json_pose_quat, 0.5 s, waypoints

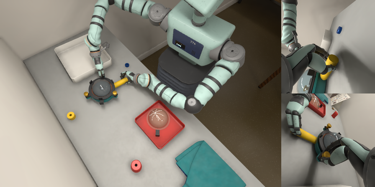R 491 -326 86, -1 -1 -100, 62 79 -2, 19, tips 14 25 104, 18 56 105, 3 57 105. L 411 -215 23, 36 -40 -84, 19 92 -35, 25, tips 11 -20 104, 17 -58 105, 2 -58 105. Base. Camera 816 268 979, -37 -31 -88, -66 75 1
{"right": {"position": [0.491, -0.326, 0.086], "rotation": [0.004, -0.327, -0.945, 0.007], "gripper": 0.019, "thumb": [0.014, 0.025, 0.104], "index": [0.018, 0.056, 0.105], "middle": [0.003, 0.057, 0.105]}, "left": {"position": [0.411, -0.215, 0.023], "rotation": [0.202, 0.060, 0.958, -0.194], "gripper": 0.025, "thumb": [0.011, -0.020, 0.104], "index": [0.017, -0.058, 0.105], "middle": [0.002, -0.058, 0.105]}, "base": [0.000, 0.000, 0.000]}

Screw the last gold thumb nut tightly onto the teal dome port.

{"right": {"position": [0.492, -0.325, 0.085], "rotation": [0.003, -0.685, -0.729, 0.004], "gripper": 0.004, "thumb": [0.014, 0.040, 0.099], "index": [0.017, 0.045, 0.102], "middle": [0.003, 0.049, 0.103]}, "left": {"position": [0.412, -0.213, 0.023], "rotation": [0.202, 0.051, 0.960, -0.188], "gripper": 0.011, "thumb": [0.023, -0.072, 0.067], "index": [0.018, -0.019, 0.082], "middle": [0.005, -0.033, 0.092]}}
